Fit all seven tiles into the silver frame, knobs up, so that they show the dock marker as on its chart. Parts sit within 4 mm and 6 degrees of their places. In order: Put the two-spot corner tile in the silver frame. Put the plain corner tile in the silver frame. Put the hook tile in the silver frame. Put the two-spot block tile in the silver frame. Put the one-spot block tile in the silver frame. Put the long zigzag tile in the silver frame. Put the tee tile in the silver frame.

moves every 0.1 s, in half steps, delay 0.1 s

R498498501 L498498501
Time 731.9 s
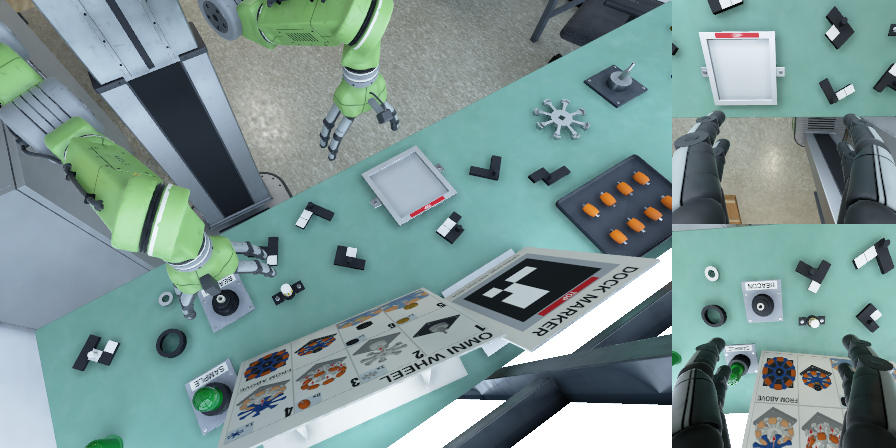C565 R446647292500600500588500547126t518426647i518574647m482574647r482426647e389599342 L505647370500600500412500453126t518574647i518426647m482426647r482574647e446605415

hold
Re502498499 Le503512498
hold
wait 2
L497500502
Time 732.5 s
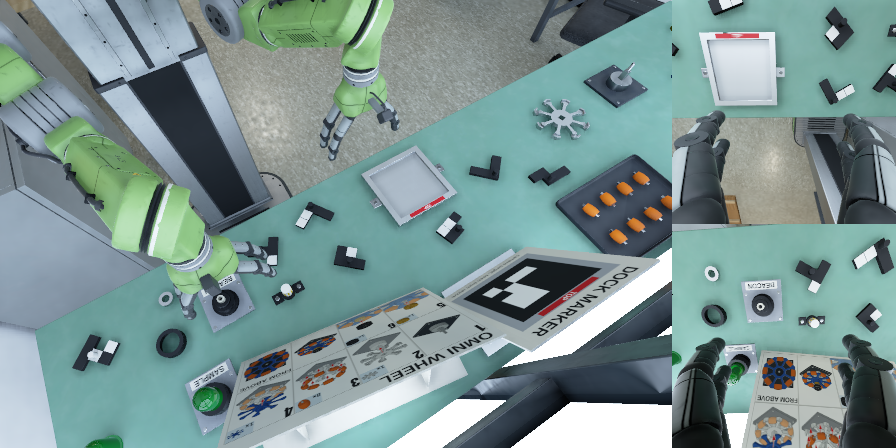C565 R446647291500600500588500547126t518426647i518574647m482574647r482426647e389599342 L505647370500600500412500453126t518574647i518426647m482426647r482574647e446606415

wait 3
B500504500
B502513500
B503525500
B505537500
B506547500
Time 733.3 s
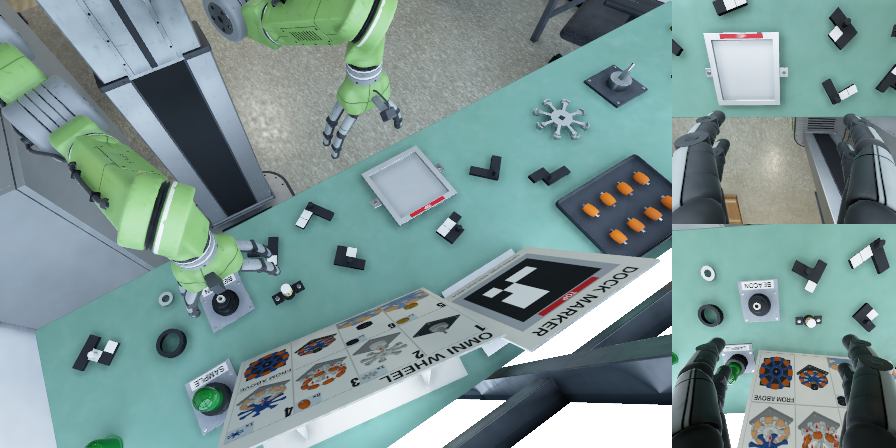C565 R449647293501600500588499547126t518426647i518574647m482574647r482426647e394599343 L508646371501600500412501453126t518574647i518426647m482426647r482574647e451606417

B507554500
B507557500
B507557501
B506554501
B506548500
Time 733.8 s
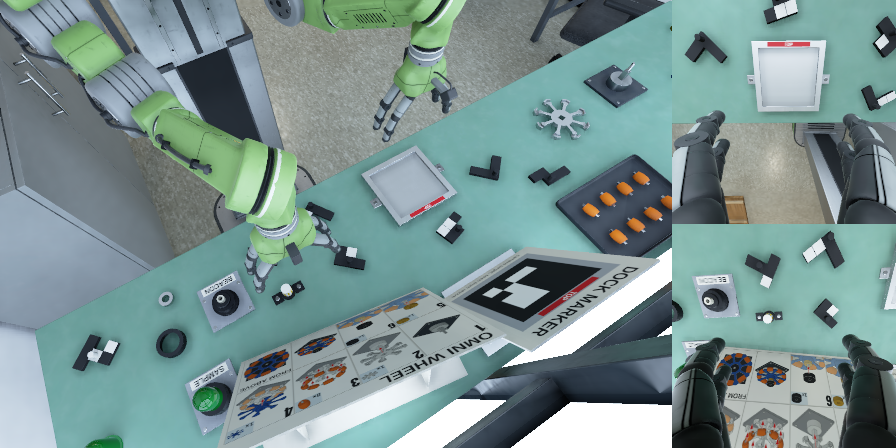C565 R477647303500600500588500547126t518426647i518574647m482574647r482426647e419599353 L536647382500600500412500453126t518574647i518426647m482426647r482574647e477606426

B505541500
B504531500
B502519500
hold
hold
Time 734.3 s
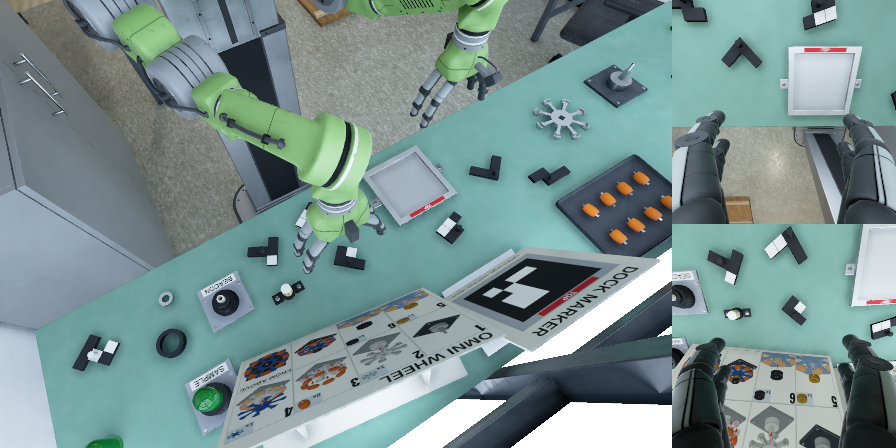C565 R495647310499600500588501547126t518426647i518574647m482574647r482426647e437599360 L554647389500600500412500453126t518574647i518426647m482426647r482574647e494606434

hold
hold
hold
hold
hold
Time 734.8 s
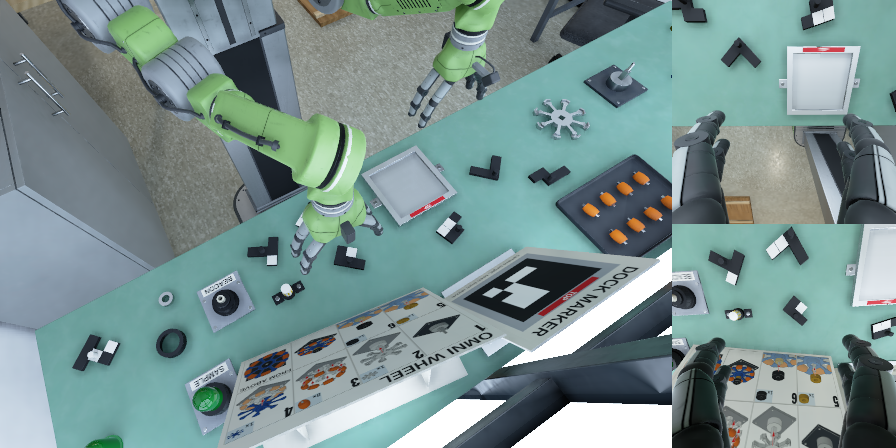C565 R493647310500600500588500547126t518426647i518574647m482574647r482426647e437599360 L552647388500600500412500453126t518574647i518426647m482426647r482574647e494606433

hold
hold
hold
R491504508500498500500t500504500i500496500m500496500r500504500
R489510519500494500500t500509500i500491500m500491500r500509500
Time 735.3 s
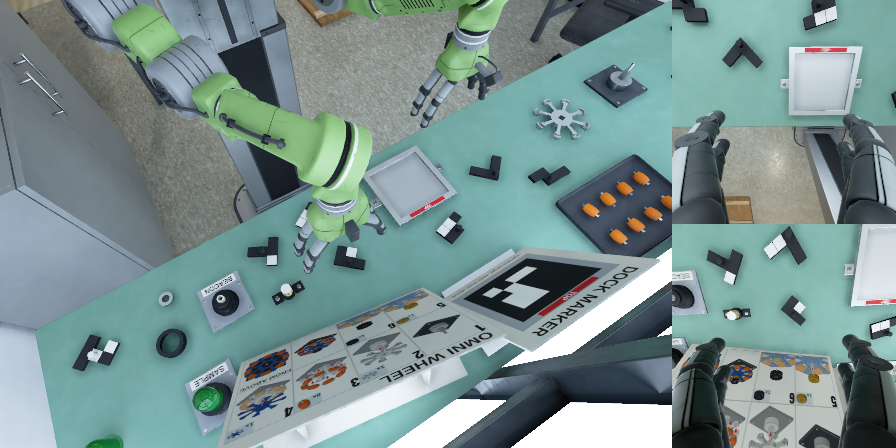C565 R494647310500600500588500547126t518426647i518574647m482574647r482426647e437599360 L553647389500600500412500453126t518574647i518426647m482426647r482574647e495606434

R484522537500488500500t500512500i500488500m500488500r500512500
R479530552500482500500t500510500i500489500m500489500r500511500
R473542568500474500500t500507500i500489500m500489500r500511500
R471550572500468500500t500506500i500489500m500489500r500511500
R472556564500468500500t500505500i500489500m500489500r500511500
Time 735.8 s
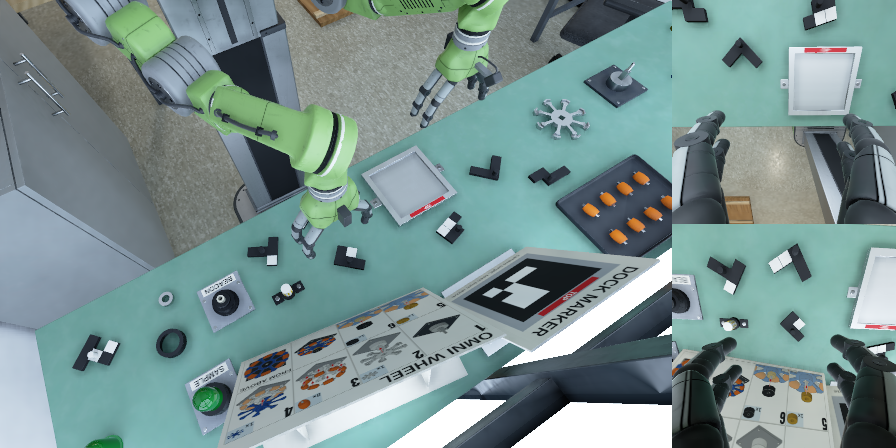C565 R490653320500600500581500558103t518440647i518559647m482559647r482441647e431604368 L553647389500600500412500453126t518574647i518426647m482426647r482574647e495606434

R476558551502468499500t500506500i500489500m500489500r500511500
R480562546502468499500t500507500i500489500m500489500r500511500
R478564550500468500500t500508500i500489500m500489500r500511500
R474558565500466500500t500509500i500496500m500496500r500504500
R468548576500466500500t500509500i500495500m500495500r500505500
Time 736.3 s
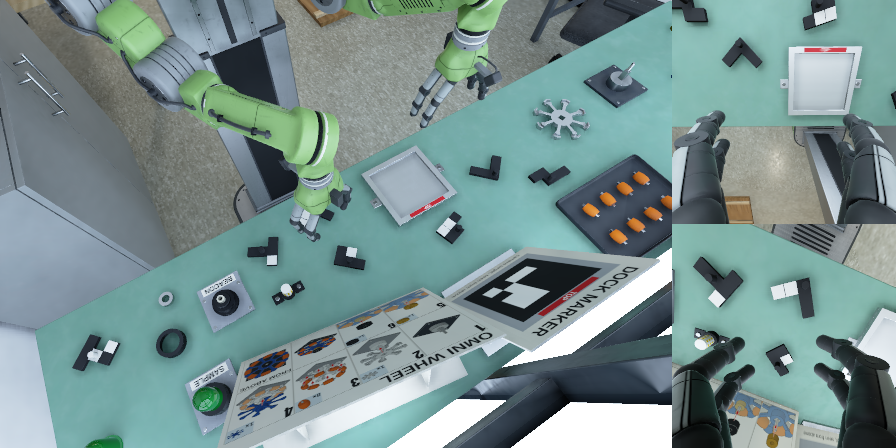C565 R484669335500600500561500579077t518450647i518543647m482543647r482457647e421612378 L553647388500600500412500453126t518574647i518426647m482426647r482574647e495606433

R467544574500470500500t500509500
R470542563502474499500t500498500
R481536541502482499500t500506499i500485498m500485498r500515498
R490530518499490498500t500502500i500499500m500499500r500501500
R497520507t500505500i500501500m500501500r500499500
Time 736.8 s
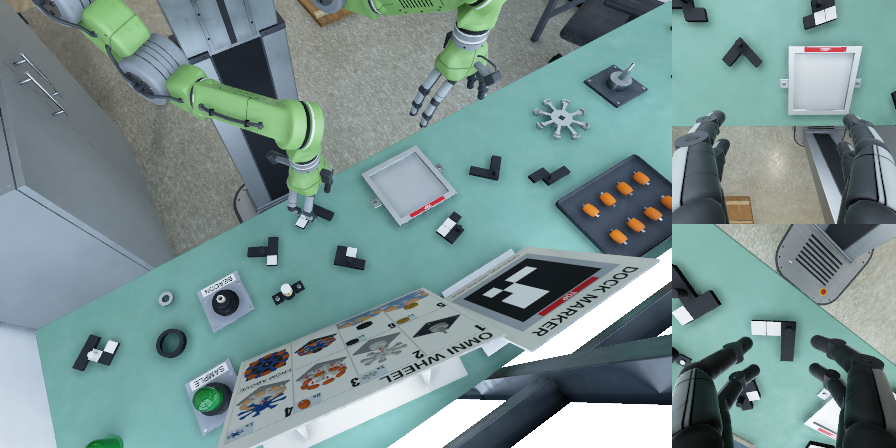C565 R478681351500600500539500592062t518458647i518536647m482536647r482464647e410616387 L553647389500600500412500453126t518574647i518426647m482426647r482574647e495606433

Rt500502500
hold
R498500501
hold
hold
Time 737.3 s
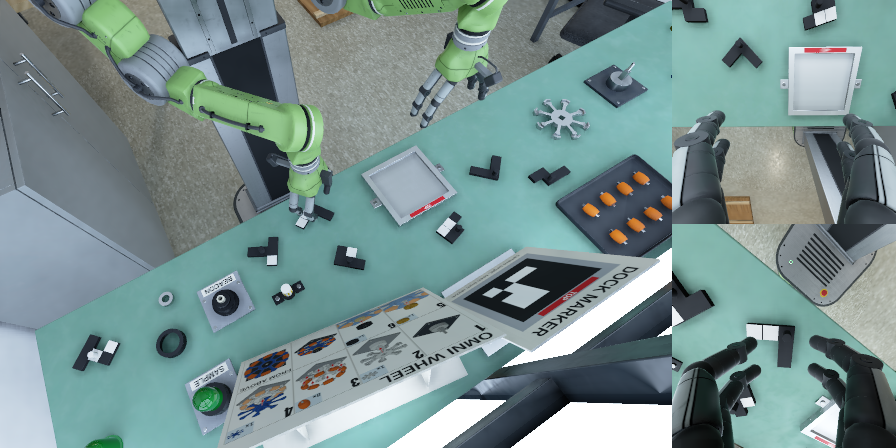C565 R478683352500600500538500593058t518463647i518536647m482536647r482464647e409617387 L553647388500600500412500453126t518574647i518426647m482426647r482574647e495606433

R498498501
hold
R498498501
R497498502
hold
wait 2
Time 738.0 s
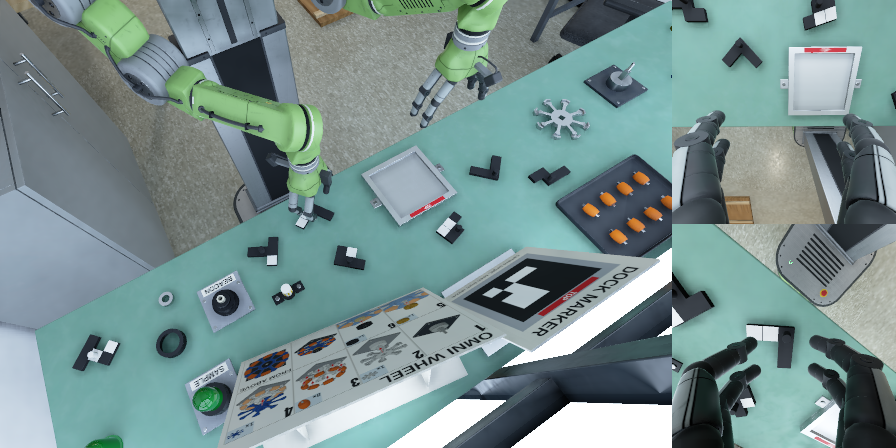C565 R477683352500600500538500593058t518463647i518537647m482537647r482463647e408617387 L553647389500600500412500453126t518574647i518426647m482426647r482574647e495606433

R501510502t500506500i500494500m500494500r500506500 L509506499500512500500t500494500i500506500m500506500r500494500
R505522504501500502500t500511500i500489500m500489500r500511500 L524516496500526500500t500489500i500511500m500511500r500489500e517504489
R507530503t500512500i500488500m500488500r500512500 L545528492500548500500t500488500i500512500m500512500r500488500
R506530501t500512500i500487500m500487500r500513500 L561538487500570500500t500491500i500511500m500511500r500489500
R503526501t500512500i500487500m500487500r500513500 L568544484499588498500t500493500i500511500m500511500r500489500
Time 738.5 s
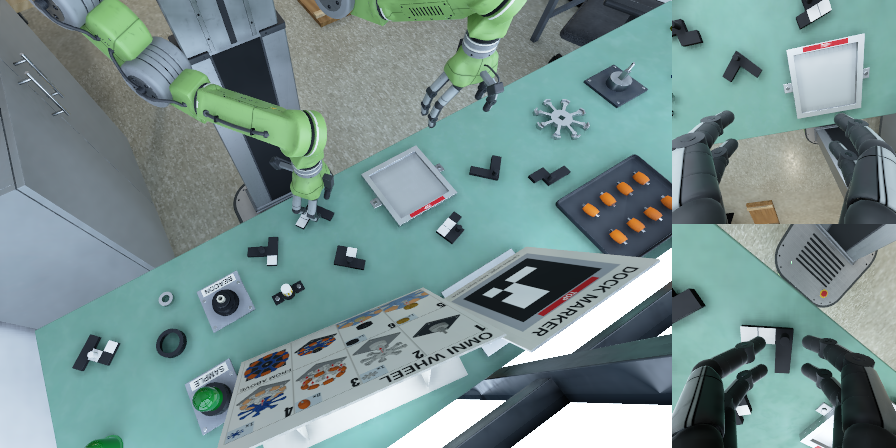C565 R478688352499600500538500593037t518474647i518527647m482527647r482473647e410618387 L560651387499600501403500476109t518562647i518438647m482438647r482562647e498608431

R501518502t500512500i500487500m500487500r500513500 L568548484499596498500t500495500i500511500m500511500r500489500
Rt500503499i500495498m500495498r500505498 L561552484499600498500t500495500i500511500m500511500r500489500
Rt500512495i500482492m500482492r500518492 L551556483499602498500t500494500i500511500m500511500r500489500
Rt500504500i500496500m500496500r500504500 L546558482499602498500t500493500i500511500m500511500r500489500
Rt500509497i500488496m500488496r500512496 L545558478496602498500t500492500i500511500m500511500r500489500
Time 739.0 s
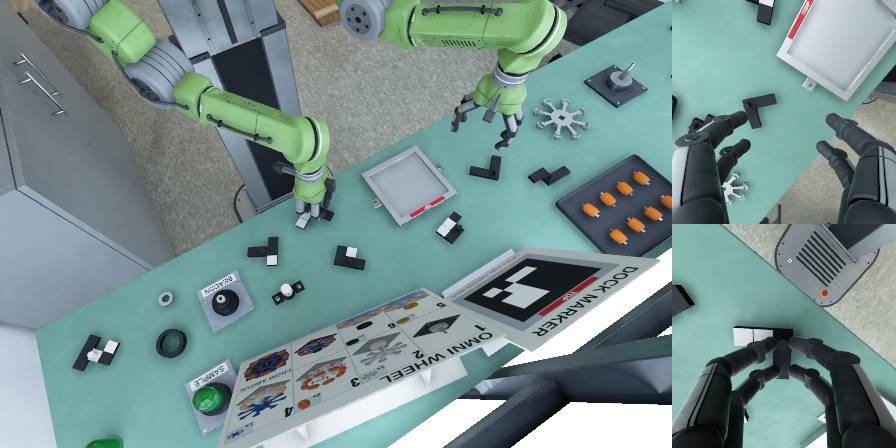C565 R479691352499600500538500593011t518486645i518513645m482513645r482487645e410619386 L575664383499600501414499551087t518554647i518452647m482452647r482548647e511615423

Rt500518492i500475488m500480490r500520490 L552552473496602498500t500491500i500505500m500505500r500495500
R498498501502498499500t500525485i500464476m500470479r500530479 L560546470498602497500t500491500i500505500m500505500r500495500
R499488503502492499500t500522488i500468480m500475484r500525484 L563542468499596498500t500491500
R505476504500482500500t500522488i500468481m500475485r500525485 L555540471499586498500t500500499i500506499m500506499r500494499
R523464509500458500500t500522489i500469482m500476486r500524486 L536536479498564497500t500490498i500520496m500520496r500480496
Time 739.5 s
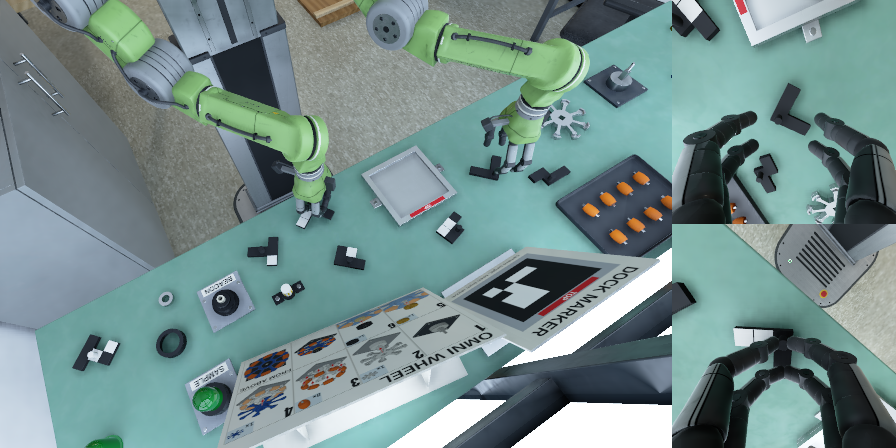C565 R479690353500600501534499594006t518488645i518511645m482505643r482495643e410618386 L591679375498600500494499600062t518540647i518462647m482462647r482538647e524615416

R543460515500434500500 L518530488498542497500t500499500i500501500m500501500r500499500
R555466519500416500500 L504518495499522496500t500487499i500511498m500511498r500489498
R559476521502406499500t500521489i500470483m500477486r500523486 L500508500t500501501i500490502m500490502r500510502
R559484521502400499500e553476486 Li500492501m500492501r500508501e497504499
R556488520502400499500t500520490i500471484m500478487r500522487
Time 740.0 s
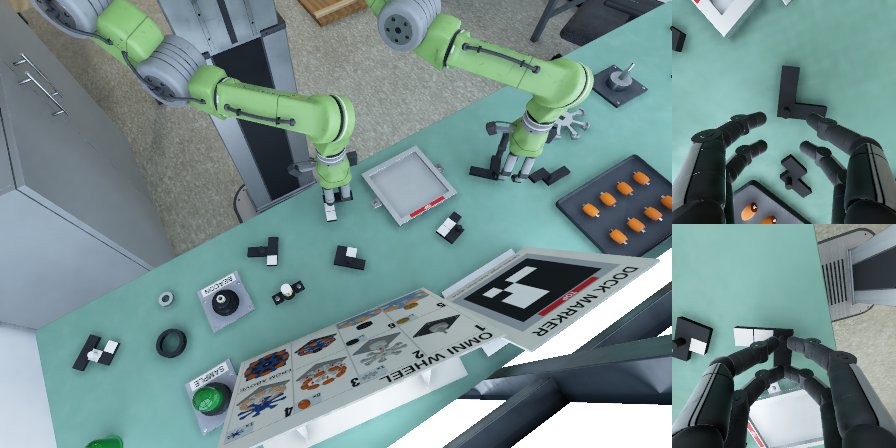C565 R492682357499600501468499595006t518488646i518511645m482505643r482495643e419615384 L595685373500600500521500598047t518533646i518470646m482470646r482530646e529613413

R553490518503400498500 L497498499
R550494515502400496500i500472485m500479488r500521488
R548498514502400496500
R547500513501400497500
R547502510501400497500
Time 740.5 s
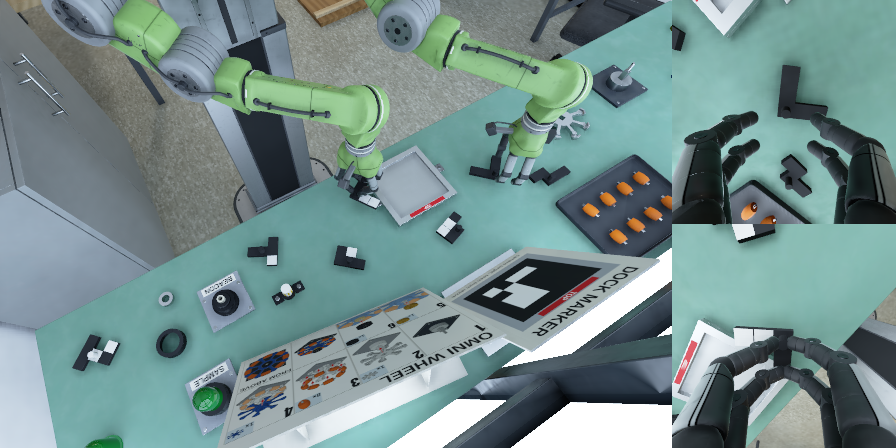C565 R506681361499600502406498534007t518488646i518511645m482505643r482495643e431610381 L595685372500600500521500598058t518537647i518463647m482463647r482537647e529614413

R549504509501402494500
R552506506501408494500t500519491
R552508502501416497500
R539510501501438497500
R524512501501458497500i500473486m500480489r500520489
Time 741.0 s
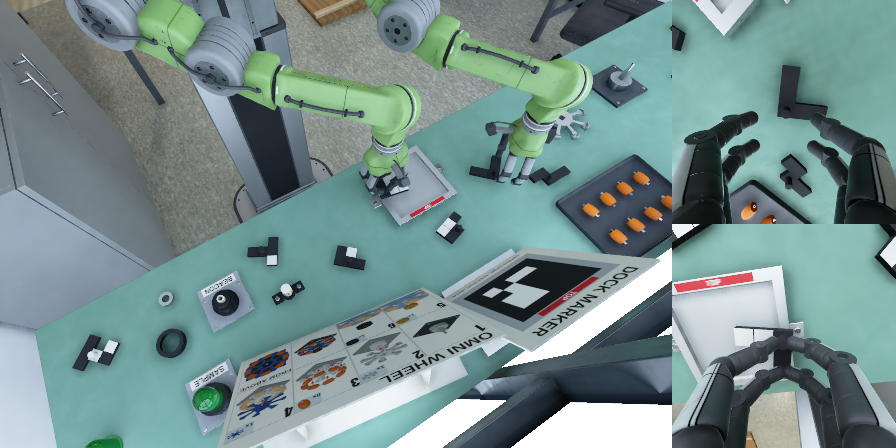C565 R520683362499600503411500454007t518488646i518511645m482505643r482495643e445605379 L595685372500600500521500598058t518537647i518463647m482463647r482537647e529614413

R510510501501480497500t500519491i500474486
R503504501t500518491m500481489r500519489
R497502499i500475487m500481490r500519490
R496500501499500498500m500482490r500518490
hold
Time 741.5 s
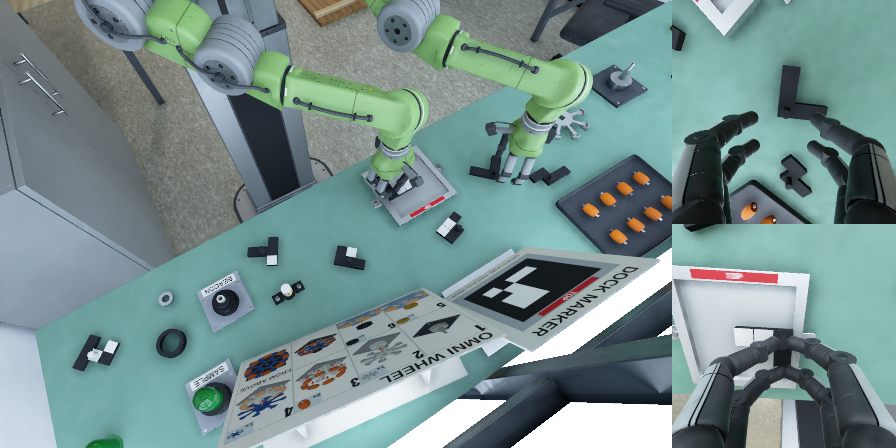C565 R522685362500600503418501443007t518488646i518511645m482505643r482495643e449604378 L595685372500600500521500598058t518537647i518463647m482463647r482537647e529614413

Rt500517492m500482491r500518491
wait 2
Ri500476488m500483491r500517491 L497496502
Rt500516492i500477488m500484491r500516491
Rt500515493i500478489m500485492r500515492 L496496501
L496496501
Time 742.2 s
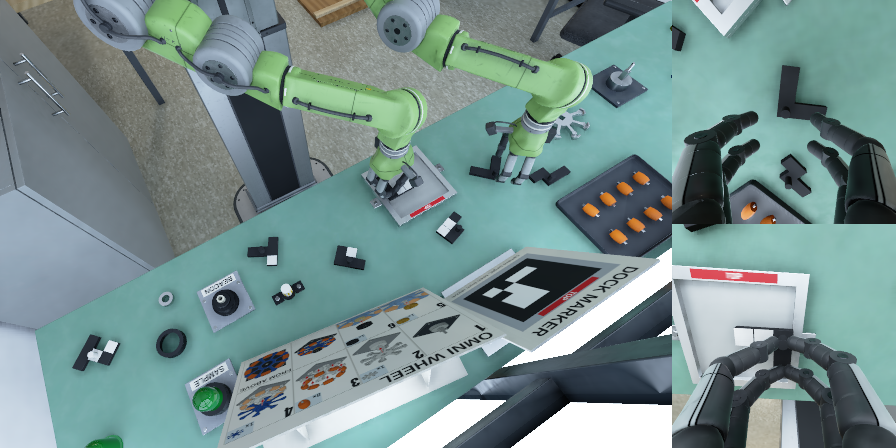C565 R522685362500600502418501443007t518488646i518511645m482505644r482495644e449604378 L595685373500600500521500598058t518537647i518463647m482463647r482537647e529614413

Ri500479490
hold
R498502501m500486493r500514493
R499506503501502497500
R501510504
R499512503502502499500
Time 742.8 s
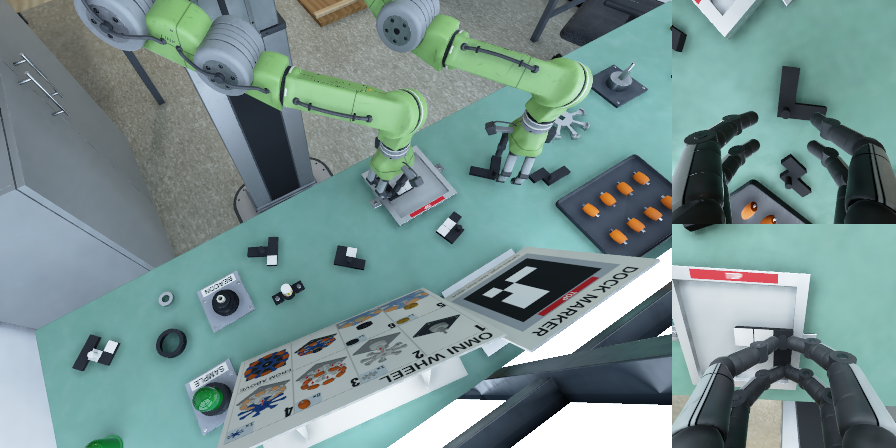C565 R522686362500600503418502443007t518488646i518511646m482505644r482495644e449604378 L595684373500600500521500598058t518537647i518463647m482463647r482537647e529614413

R498510501t500514494
R494510499
R494508499
R496506501i500480491m500487493r500513493
Rt500514494i500481491
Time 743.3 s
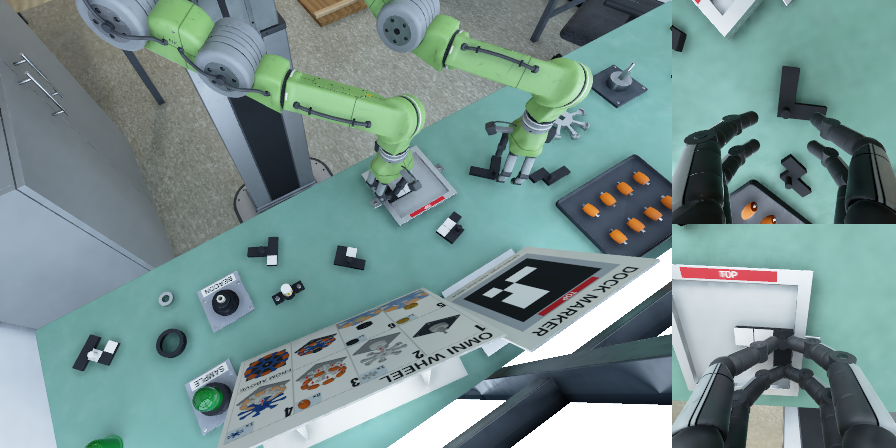C565 R522689362501600503417502444007t518488646i518511646m482505644r482495644e450605378 L595684372500600500521500598058t518537647i518463647m482463647r482537647e529614413

Rt500513494m500488494r500512494
hold
Ri500482491
hold
R497500499t500507497i500490496m500494497r500506497 L498504501t500494500i500506500m500506500r500494500
R497502499t500499500i500499500m500499500r500501500 L501514502t500489500i500511500m500511500r500489500
Ri500501500m500501500r500499500 L502522503t500488500i500512500m500512500r500488500
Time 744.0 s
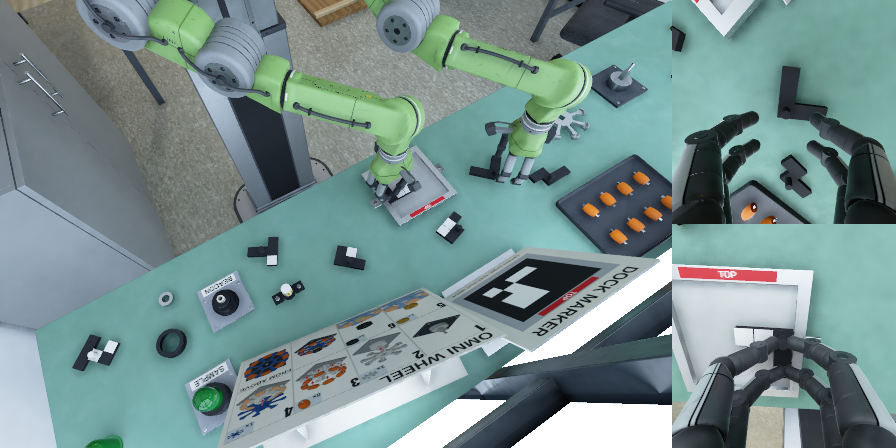C565 R522690362501600503417503444007t518488646i518511646m482506644r482494644e450605378 L595685372500600500521500598056t518536647i518464647m482464647r482536647e529614413

R497498502t500499500i500502500m500501500r500499500 L501524502498500501500t500487500i500512500m500512500r500488500
R498496501t500498500i500502500m500502500r500498500 L498524501t500487500i500512500m500512500r500488500
R498492501t500497500i500503500m500502500r500498500 L500516500t500487500i500512500m500512500r500488500
R497484499t500492500i500509500m500511501r500489501 L498508501t500494500i500511500m500511500r500489500
R496472501t500487500i500514501m500518502r500482502 L497502502t500495500i500506500m500506500r500494500
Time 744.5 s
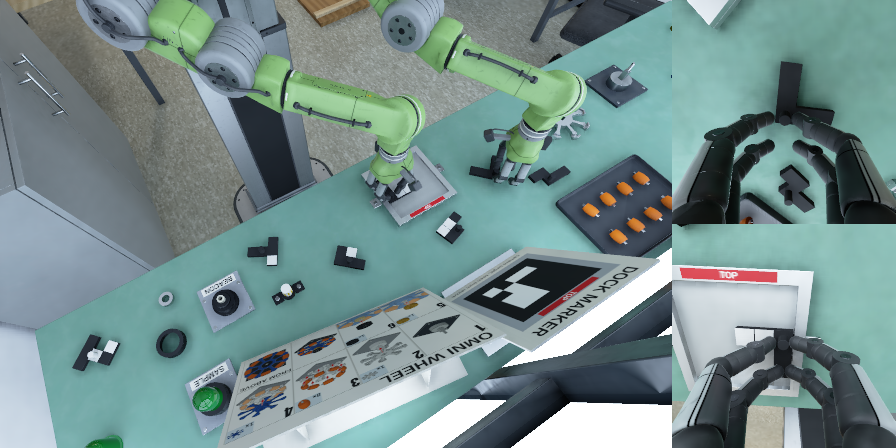C565 R522689362501600503417502444014t518484646i518514646m482508644r482492644e450605378 L596691373499600500521501598018t518516647i518481647m482481647r482519647e531613412

R485462491500504500500t500483500i500518501m500523502r500477502 Lt500497499i500504499m500504499r500496499
R465458475500510500500t500485500i500517500m500521501r500479501 Lt500489495i500513494m500512494r500488494
R437462455500516500500 Lt500484492i500521489m500520490r500480490
R412472436501522502500i500506500 Lt500486494i500519491m500516492r500484492
R396480425499526503500 L497490499502498499500m500511495r500489495
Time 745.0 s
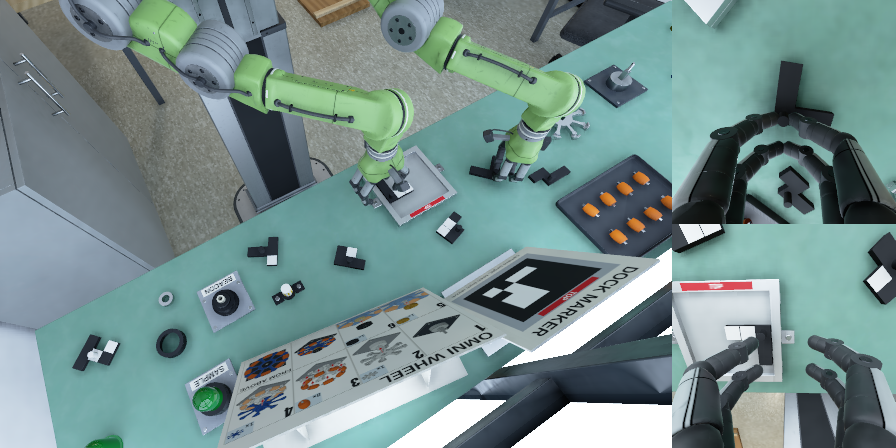C565 R514680356502600503413503451056t518464647i518536646m482535646r482465646e442605378 L596692373499600499521501598007t518511646i518487646m482494643r482506643e531614412

R392488423499530503500 L496478501500496500500m500511495r500489495
R390490424499532503500e435500500 L486462500500486500500e498502501
R390494424499534503500 L467450498500472500500i500517493m500510496r500490496e474514508
R388494425498534504500 L446448490500458500500t500488495i500516493m500509496r500491496
R388496425498536504500 L425460487501448502500t500489495i500515493m500508496r500492496
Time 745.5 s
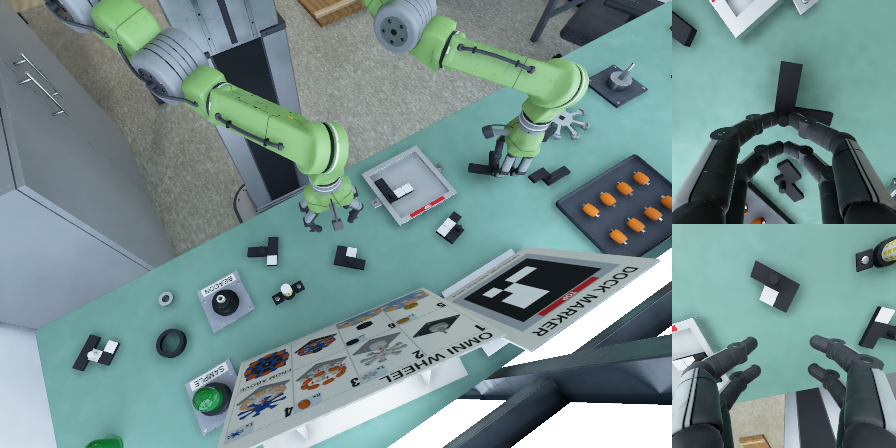C565 R489677338502600503403503474058t518463647i518537647m482537646r482464646e423607377 L593685372500600500511500599007t518511646i518487646m482494644r482506644e528615413

R388494425498536504500 L415474484502442503500t500490496i500514494m500507497r500493497
R388496428499538503500 L415488484501444504500t500491496m500506497r500494497
R388496428499538503500 L414500482501446504500i500513495m500505498r500495498
R388496428499540503500 L410508483502448503500i500512495
R387496430498540504500 L421512485502456503500t500492496r500495498
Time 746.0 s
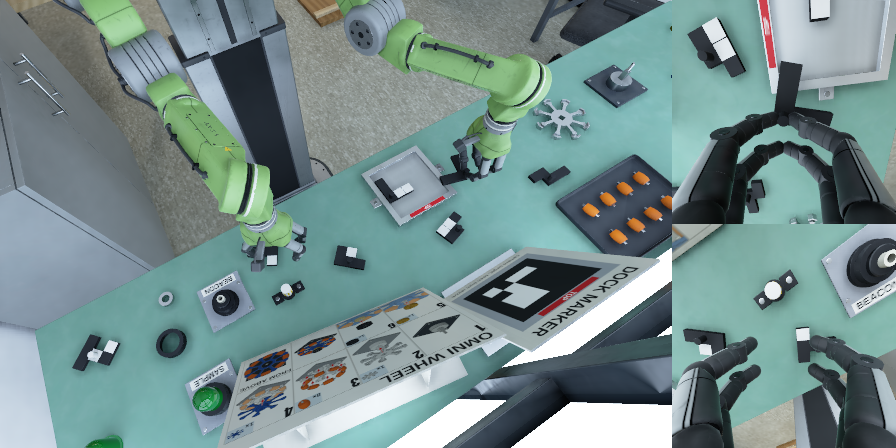C565 R458675317502600502400501510058t518463647i518537647m482537646r482464646e413608378 L570679368498600500459499591008t518511646i518487646m482494644r482506644e514619418

R384496433498540504500 L443516490499470503500t500492497m500504498r500496498
R382494434498540504500 L470514494498484501500i500511496
R383494435499538503500 L487510499i500512495m500505498r500495498
R384496437499538503500 L497506499501498502500
R381496439498538504500e485492462
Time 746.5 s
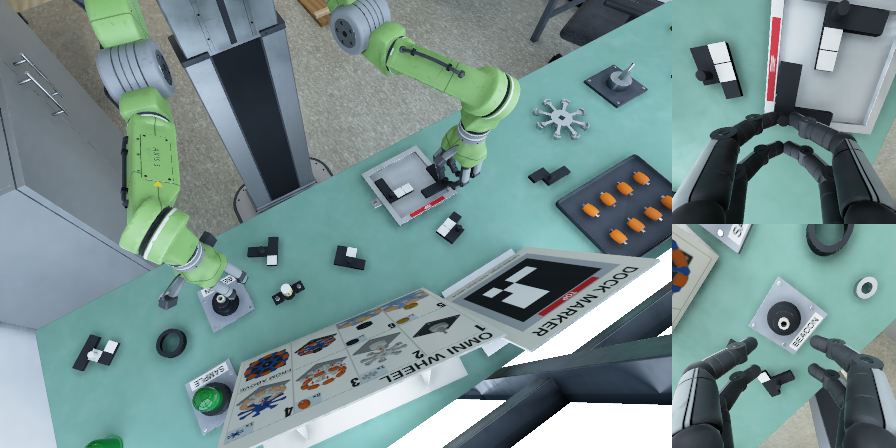C565 R432674302501600502409501540058t518463647i518537647m482537646r482464646e409607374 L560683366498600500442499582008t518511647i518487646m482494644r482506644e507621421

R379496440497538502500e481490457 Li500511496m500504498r500496498
R377498440497536502500 Li500510496m500503498r500497498
R376500443498536501500 Lt500493497m500503499r500497499
R374502444499534503500 Li500509497
R374508444498532504500 Li500510496
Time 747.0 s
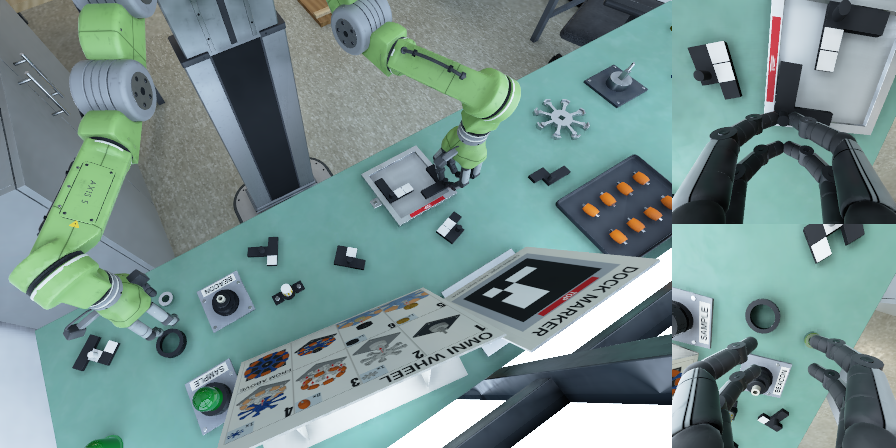C565 R398674285502600501429501570058t518463647i518537647m482537646r482464646e403605363 L560683366497600500442498581008t518511647i518487646m482493644r482507644e507621420

R374514444498532504500 Lt500492497
R381522449498528501500 Lt500493497
R389532455498526501500
R414536468497520502500 Li500509497m500502499r500498499
R445534481497514502500 L499498503t500494497i500508497
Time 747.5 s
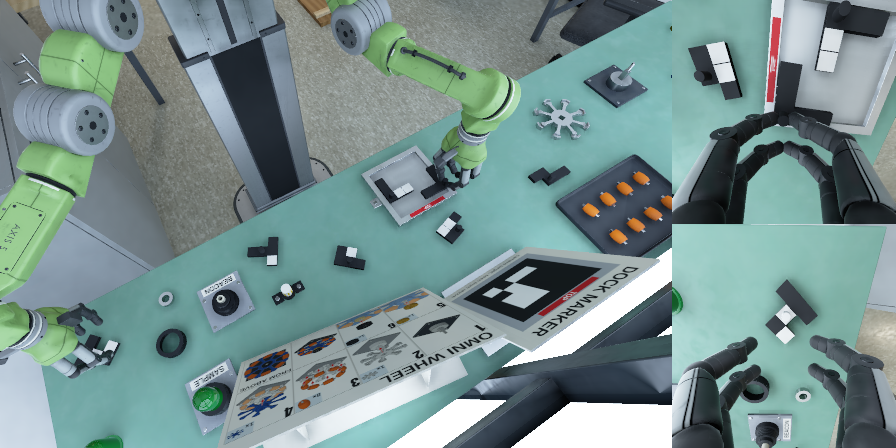C565 R368680272501600501449500586058t518463647i518537647m482537646r482464646e391602345 L560683366497600500442498582008t518511647i518487646m482493644r482507644e507621420

R474526493
R492514498
Lt500493497i500511496m500504498r500497498
Lt500491496i500513495m500506497r500494497
Lt500490496i500514494
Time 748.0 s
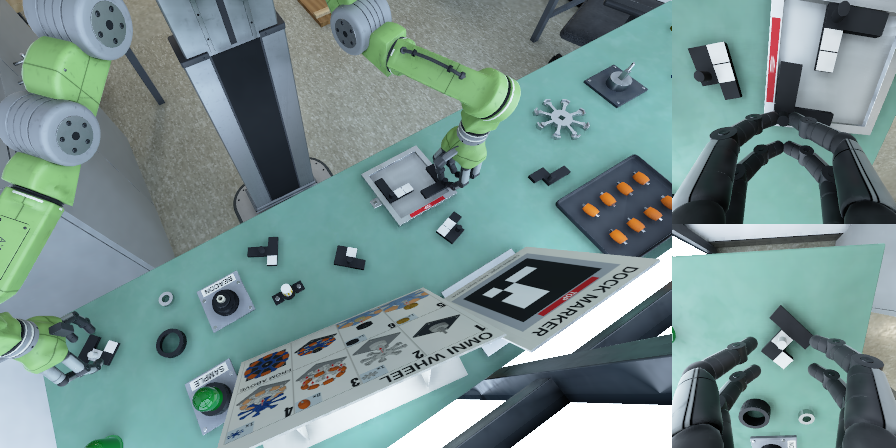C565 R363685270500600500452500588058t518463647i518537647m482537646r482464646e387601340 L560683366497600500442498582008t518511646i518487647m482493644r482507644e507621420

Lt500489496i500515494m500507497r500493497
Lr500492497
Lr500493497
Lt500491496i500513495m500506498r500494498
R503498505 L502500503t500492497i500511496m500504499r500496499
Lt500493497i500509496m500503499r500498499
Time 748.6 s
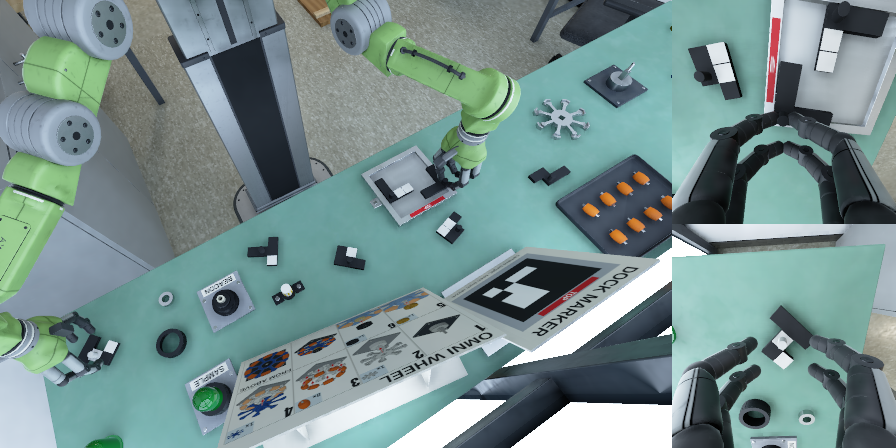C565 R363685269500600499452501588058t518463647i518537647m482537646r482464646e387601340 L560683366497600500442498582008t518511647i518487647m482494644r482506644e507621420

L502500503t500494497i500508497m500501499r500499499
Lt500495498i500506498m500499500r500501500
Lt500496498i500506498
L499500503t500494497i500509496m500502499r500498499
L501508504497496502500t500493497i500510496m500503499r500497499
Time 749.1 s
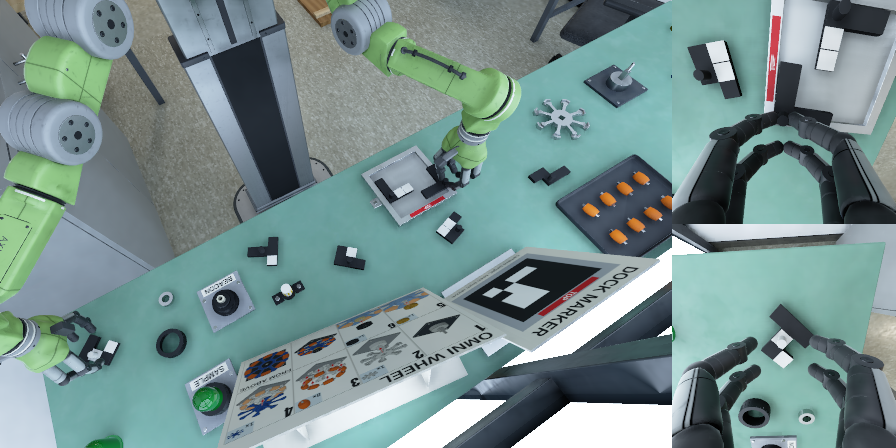C565 R363685270500600499452501588058t518463647i518537647m482537646r482464646e387601341 L560683366497600500442498582009t518511647i518486647m482493644r482507644e507621420

L500518507497492502500t500492497i500511496m500505498r500496498
L502520506497494502500t500490496i500514495m500507497r500493497
L499516503
L501512502t500491496i500513495
L499512503i500512495m500505498r500495498
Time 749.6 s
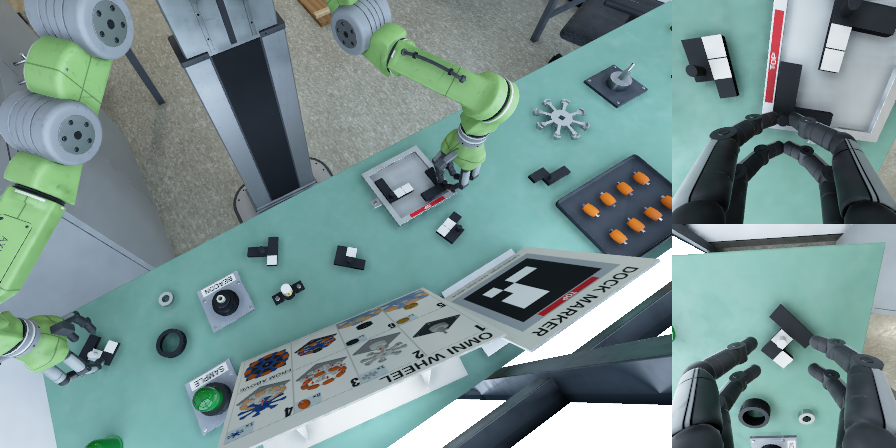C565 R363685270500600499452501588058t518463647i518537647m482537646r482464646e387601341 L560687366495600498439499579008t518510646i518487647m482494644r482506644e507621421

L501512502t500492497i500511496m500504499r500496499
L503510501t500493497m500503499r500497499
L503506501i500510496
L502504503i500509497m500502499r500498499
Lt500494497i500508497m500501499
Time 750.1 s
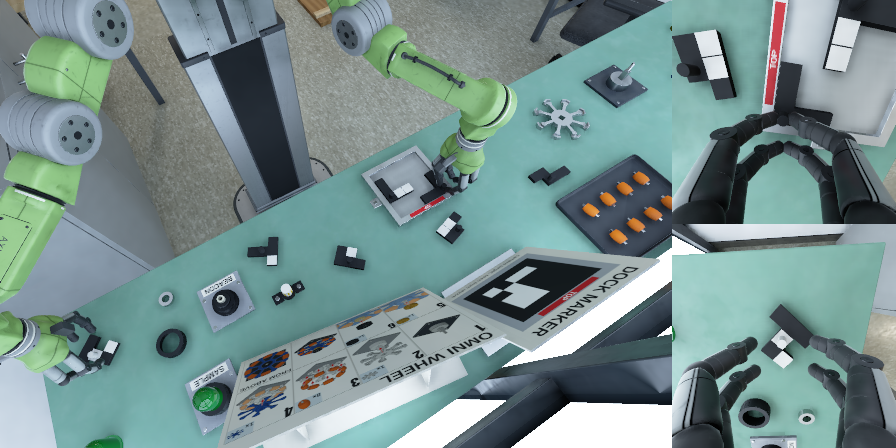C565 R363685270500600499452501588058t518463647i518537647m482537646r482464646e387601341 L560690366495600498439499579008t518511647i518487647m482494644r482506644e508621421

L501500502t500494498r500499500
Lt500495498
Lt500493497i500510496m500503499r500498499
R501500502t500503500i500497500m500497500r500503500 L499500503t500495498i500507497m500502499
R507508503500502500500t500508500i500491500m500492500r500508500 Lt500498499i500502499m500501499r500499499
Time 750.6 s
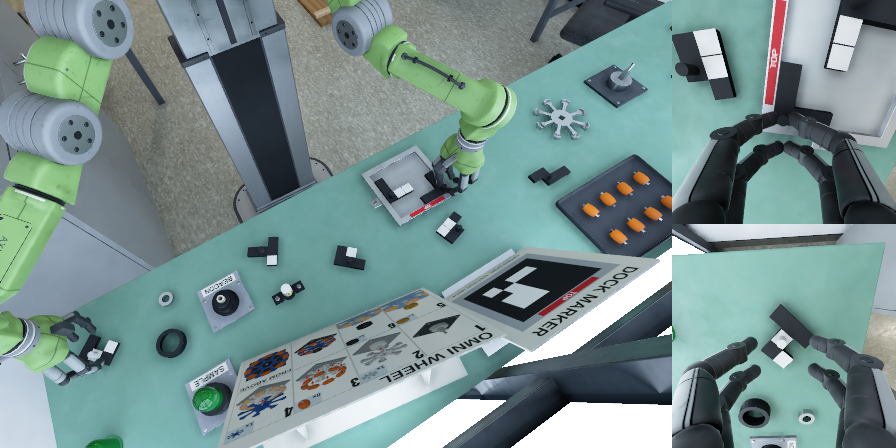C565 R363685270500600499452501588058t518463647i518537647m482537646r482464646e387601341 L561690366495600498439499579009t518511647i518487647m482493644r482507645e508621420

R511518505t500512500i500488500m500488500r500512500 L499502503t500501500i500499500m500499500r500501500
R513524506501502502500t500512500i500488500m500488500r500512500 L501500502t500502500i500499500m500498500r500502500
R509524503t500512500i500487500m500488500r500512500 L501496502t500502500i500498500m500497500r500502500
R507518503t500512500i500487500m500488500r500512500 L499494503t500503500i500497500m500497500r500503500
R504510502t500512500i500488500m500488500r500512500 L499490503t500506500i500495500m500493501r500507501
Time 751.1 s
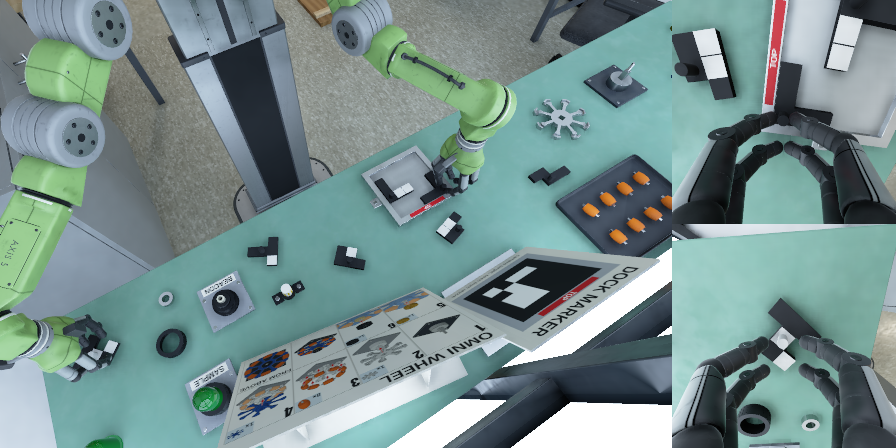C565 R365690270500600500453499588030t518478647i518523647m482524646r482477646e388602340 L561690366495600498439499579012t518513647i518485647m482491644r482508644e508621420

R502504503t500504499i500494498m500495499r500505499 L501480502500502500500t500511500i500490500m500487502r500513502
Rt500512495i500481492m500482493r500518493 L505468504500508500500t500515500i500486500m500482502r500518502
Rt500501500i500499500m500497500r500503500 L514456515499528498500t500517500i500482500m500479502r500521502
R499498503t500509497i500489496m500491497r500509497 L530448528499550498500t500513500m500483501r500517501
Rt500518492i500476488m500482491r500518491 L547454543498572497500i500492500r500511500
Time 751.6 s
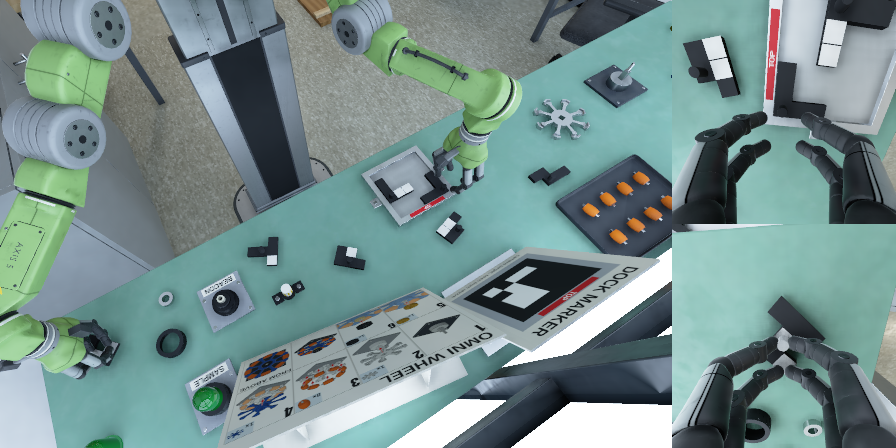C565 R366692270500600500453500588008t518487646i518512645m482508644r482492644e388603340 L561685367496600498443499582037t518526647i518474647m482477646r482522646e508621421

R499496503t500526485i500465478m500471481r500529481 L558466555498588497500
R501482502t500522488i500469482m500477486r500523486 L560474559501594497500
R505464504500502500500t500520490i500471484m500480488r500520488 L556474556501594497500r500501500
R520438513500506500500t500518491i500473486m500482490r500518490 L552480554499590496500
R542422527500508500500t500517492i500474487m500482491r500518491 L548486555499586496500
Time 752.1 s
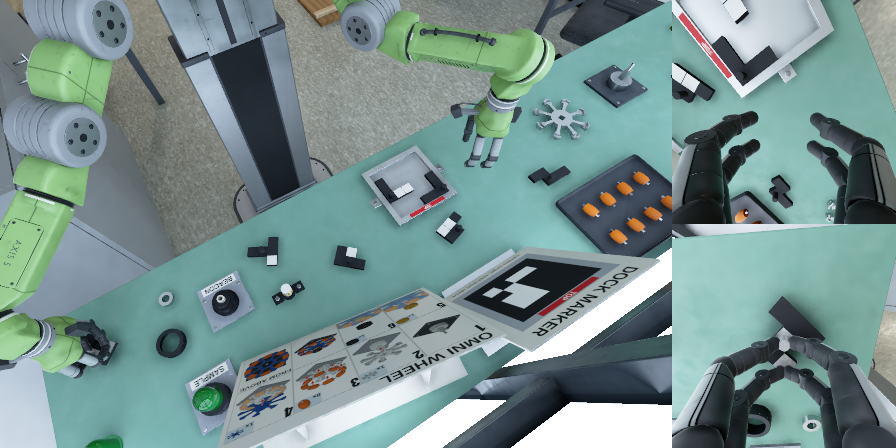C565 R366688270499600500454500589007t518489646i518512646m482505643r482495643e389603341 L575675380498600499519501598057t518536647i518463647m482464647r482536647e513620422

R571426547500510500500m500483491r500517491 L548492559502582496500
R598442562502512499500i500475488m500484491r500516491 L547496560502574496500
R615462570502514499500t500516493i500476489m500485492r500515492 L536500548501554497500
R622476568502514499500t500515493i500477490m500486493r500514493 L523500531501532497500
R622490568503514498500i500478490m500487493r500513493e537506567 L510500515502514499500e503502501
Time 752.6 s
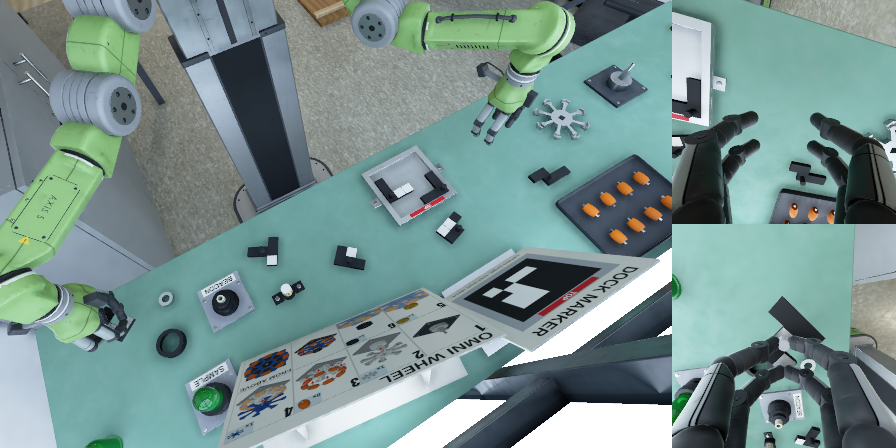C565 R382673280499600499461501592007t518489646i518512646m482505643r482495643e399606359 L587673392500600500573500568058t518537647i518463647m482464647r482537647e517620425

R622496568503516498500t500514494i500480491m500488494r500512494 Le504506499
R622500568503516498500t500513494i500481491m500490495r500510495
R623500567502516499500t500512495i500482492m500491496r500509496
R623500567501518497500t500511495i500484493
R623502570501518497500m500492496r500508496 L498498501
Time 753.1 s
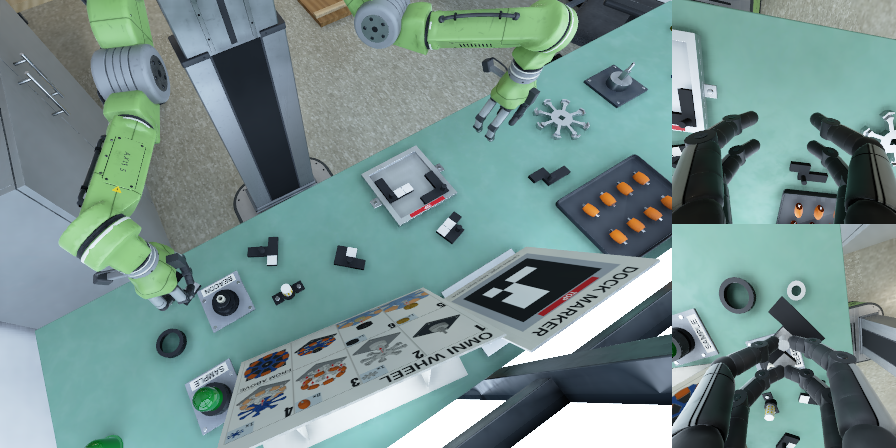C565 R417671299499600500476500597007t518489646i518512646m482506644r482494644e406609375 L589673395500600500580500560058t518537647i518463647m482464647r482537647e518620425

R620504570503518498500i500485493
R620504570503518498500t500510496i500485494m500493497r500507497
R621504571501518497500i500486494e511504510
R619504572501518497500e515502505
R617504576501518497500
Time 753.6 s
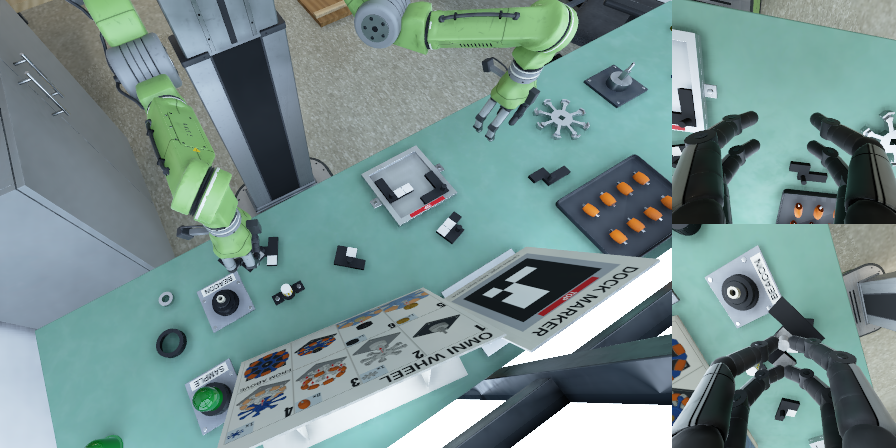C565 R445671314499600500490500600008t518488646i518512646m482506644r482494644e409611382 L589673395500600500580500561058t518537647i518463647m482464647r482537647e518620425

R617504576503518498500
R617502576502516496500t500509496i500487495m500494498r500506498
R615502577501516497500m500495498r500505498
R617502579501516497500i500488495
R615504580503516498500
